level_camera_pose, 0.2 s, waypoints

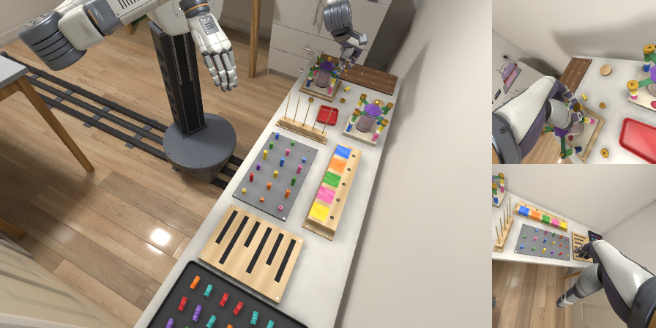R -54 428 601, 0 100 0, 61 0 -79, 96, tips 15 -12 123, 21 106 124, 4 106 125, -13 107 122, -28 104 102. L 384 569 850, 0 100 0, -87 0 -49, 7, tips 18 -32 124, 16 -62 125, 6 -45 63, -10 -43 56, -22 -42 51. Base. Camera 1517, 3 81 58, 100 -4 0
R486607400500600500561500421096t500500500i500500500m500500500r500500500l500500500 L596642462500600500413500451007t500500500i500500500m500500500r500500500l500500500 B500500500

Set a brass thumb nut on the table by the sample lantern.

R487607400 L601644460500600500400500492000t500485495i502514495
